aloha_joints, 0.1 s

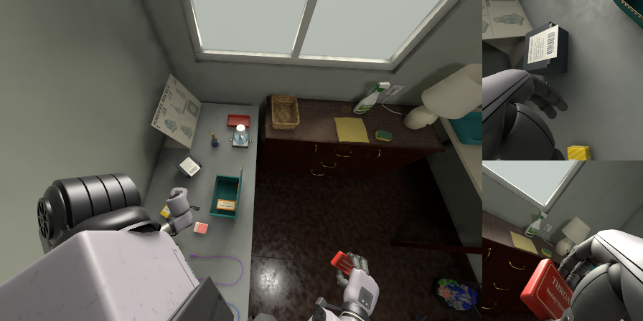R joints -25 12 134 16 -45 -4, 409 -266 358, 43 9 -90, 88 19 44, 50, tips 15 14 124, 23 78 125, 5 78 125, -12 43 56, -28 40 51. L joints -51 1 113 -30 -69 59, 44 352 154, -46 -1 -89, -53 -80 29, 75, tips 15 -2 124, 25 -92 126, 5 -92 125, -11 -40 66, -27 -38 59. Torso joints 742. Base. Camera 198 46 1011, 26 31 -91, 77 -64 0
[-0.885, 0.015, 1.981, -0.516, -1.209, 1.031, 0.78, 0.015, -0.002, 0.124, 0.025, -0.092, 0.126, 0.005, -0.092, 0.125, -0.011, -0.040, 0.066, -0.027, -0.038, 0.059, -0.433, 0.216, 2.330, 0.272, -0.787, -0.070, 0.52, 0.015, 0.014, 0.124, 0.023, 0.078, 0.125, 0.005, 0.078, 0.125, -0.012, 0.043, 0.056, -0.028, 0.040, 0.051, 0.742, 0.000, 0.000, 0.000]

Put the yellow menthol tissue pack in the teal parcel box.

[-0.866, 0.013, 1.943, -0.537, -1.281, 1.184, 0.78, 0.015, -0.002, 0.124, 0.024, -0.092, 0.126, 0.005, -0.091, 0.125, -0.011, -0.040, 0.066, -0.027, -0.038, 0.059, -0.434, 0.217, 2.331, 0.272, -0.787, -0.069, 0.36, 0.017, 0.037, 0.120, 0.023, 0.067, 0.124, 0.004, 0.067, 0.123, -0.012, 0.043, 0.056, -0.027, 0.040, 0.051, 0.742, 0.000, 0.000, 0.000]
